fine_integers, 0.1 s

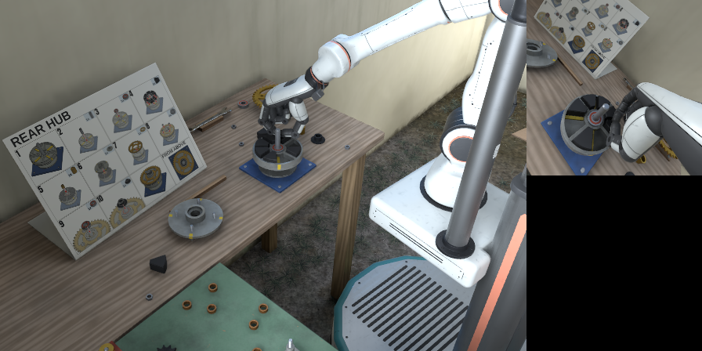R 456 250 70, -3 4 -100, 88 48 0, 0, tips 25 60 149, 28 75 151, 9 62 91, -14 59 81, -31 59 74. Base. Camera -482 1052 957, 61 -47 -64, -62 -78 -1
45612,24965,6964,-15719,-26650,-345,0,2490,5984,14860,2757,7518,15119,921,6164,9135,-1365,5884,8124,-3064,5897,7363,0,0,0

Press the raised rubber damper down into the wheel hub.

45086,24759,4888,-15702,-26571,-72,0,2692,6882,14659,2894,6615,14815,921,6364,8935,-1465,6084,7924,-3036,5917,7265,-4,2,1
